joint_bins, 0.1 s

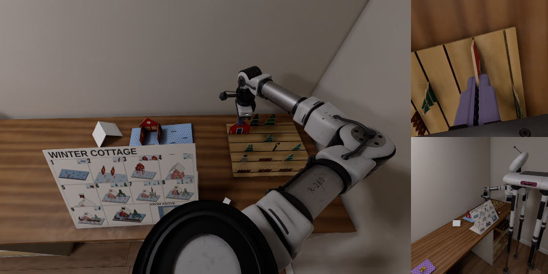R joints 63 92 -98 94 -89 82 -60, 758 -151 96, 0 0 -100, 100 2 0, 2. Torso joints 682. Base. Head 0 53. Camera 245 0 665, 61 0 -80, 0 -100 0

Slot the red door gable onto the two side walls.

125 131 131 133 131 130 135 0 128 128 128 128 128 128
